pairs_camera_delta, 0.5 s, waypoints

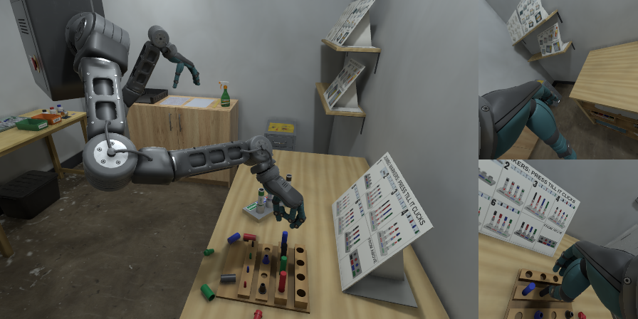R 135 173 786, -2 90 44, 84 25 -47, 28, tips 15 25 124, 24 68 126, 6 69 125, -10 40 66. L -235 -337 1228, -2 90 44, -76 28 -59, 96, tips 15 12 123, 21 -106 124, 4 -106 125, -13 -107 122. Camera 669, 2 -90 -44

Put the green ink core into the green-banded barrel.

R: position x=-16 y=+67 z=-51 rotation rx=-0.4 ry=+6.8 rz=+3.8 grip=+1 thumb thumb_x=+0 thumb_y=-1 thumb_z=+0 index index_x=+0 index_y=-1 index_z=+0 middle middle_x=+0 middle_y=+0 middle_z=+0 ring ring_x=+0 ring_y=+0 ring_z=+0 | L: position x=+0 y=+0 z=+0 rotation rx=+0.1 ry=-0.1 rz=+0.0
